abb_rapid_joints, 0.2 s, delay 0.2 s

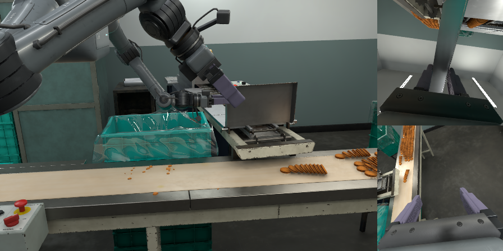R joints -14 66 33 144 -81 -21 -53, 407 -350 1336, 66 14 -74, 6 -99 -14, 94. L joints 16 61 -70 86 55 -4 63, 549 437 1140, 100 -3 -1, 3 100 6, 37. Torso joints 698. Base. Camera 270 -1031 1472, 7 95 -29, 100 -8 -3
T_ROB_R: MoveAbsJ [-13.8,66.2,32.7,143.8,-81.1,-21.2,-53.4], vmax, fine, tool0;
T_ROB_R: g_MoveTo 94.0;
T_ROB_L: MoveAbsJ [16.0,61.3,-70.3,85.6,54.5,-4.1,62.7], vmax, fine, tool0;
T_ROB_L: g_MoveTo 37.2;
Set_torso [698.5];
Set_base [0.0,0.0,0.0];

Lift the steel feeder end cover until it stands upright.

T_ROB_R: MoveAbsJ [-13.8,66.2,32.6,143.8,-81.0,-21.4,-53.4], vmax, fine, tool0;
T_ROB_L: MoveAbsJ [16.9,61.7,-71.8,84.0,55.5,-3.4,68.3], vmax, fine, tool0;
T_ROB_L: g_MoveTo 0.3;
Set_base [0.1,0.1,0.0];
